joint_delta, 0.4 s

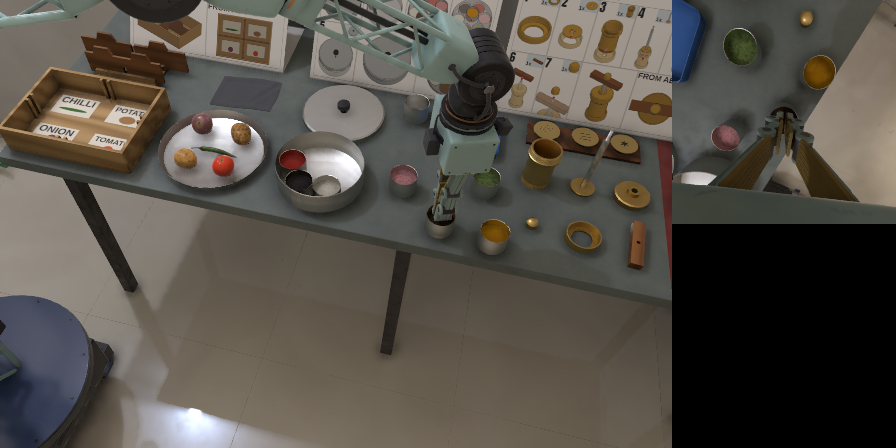R joints -20 80 40 0 60 0, 1037 375 64, -1 0 -100, 35 -94 0, 4. Torso joints 262. Base. Camera 997 -366 955, -14 59 -80, 97 24 1

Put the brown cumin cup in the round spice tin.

R500505500500493500528 B500500500
